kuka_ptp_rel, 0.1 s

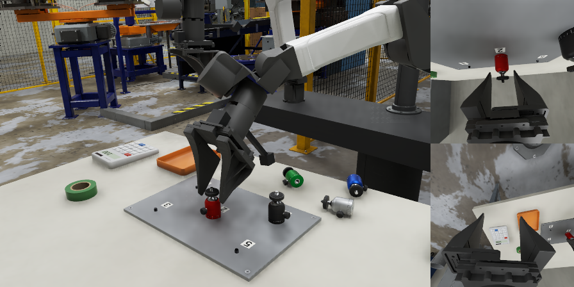R joints -10 12 89 74 90 1, 357 -351 181, 7 -1 -100, 19 98 1, 75. L joints 34 66 42 31 122 31, 626 4 50, 76 13 -64, -17 99 0, 47. Camera 973 473 354, -57 -75 -34, -78 62 -5

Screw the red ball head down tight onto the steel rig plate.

L: PTP_REL {A1 0.00, A2 0.53, A3 -0.67, A4 0.56, A5 0.01, A6 0.29}
